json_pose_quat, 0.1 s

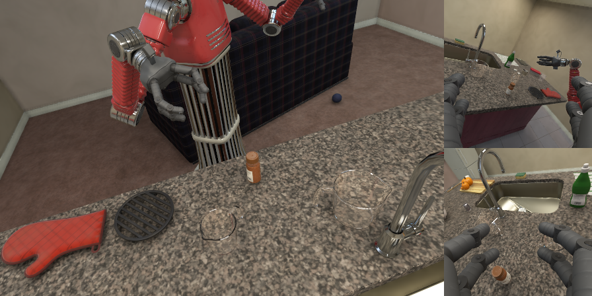R 313 -626 1247, 83 -32 -46, -45 -86 -22, 60, tips 18 -42 147, 18 34 147, -18 34 147, -18 -34 147. L 454 41 1303, 8 -99 -7, -89 -10 44, 126, tips 18 74 147, 18 -74 147, -18 -74 147, -18 74 147. Camera 643 -1093 1574, -38 66 -64, 91 39 -15
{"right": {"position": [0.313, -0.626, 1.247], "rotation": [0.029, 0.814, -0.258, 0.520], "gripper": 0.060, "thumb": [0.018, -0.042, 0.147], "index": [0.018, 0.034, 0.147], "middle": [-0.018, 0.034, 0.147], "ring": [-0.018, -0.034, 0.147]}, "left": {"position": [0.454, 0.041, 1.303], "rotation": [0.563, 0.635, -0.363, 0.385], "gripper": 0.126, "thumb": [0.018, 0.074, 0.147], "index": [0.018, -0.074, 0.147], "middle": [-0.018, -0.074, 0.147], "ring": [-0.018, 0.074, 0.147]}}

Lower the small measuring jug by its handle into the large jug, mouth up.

{"right": {"position": [0.318, -0.642, 1.237], "rotation": [0.044, 0.814, -0.327, 0.478], "gripper": 0.046, "thumb": [0.018, -0.033, 0.147], "index": [0.018, 0.028, 0.147], "middle": [-0.018, 0.028, 0.147], "ring": [-0.018, -0.028, 0.147]}, "left": {"position": [0.455, 0.041, 1.302]}}
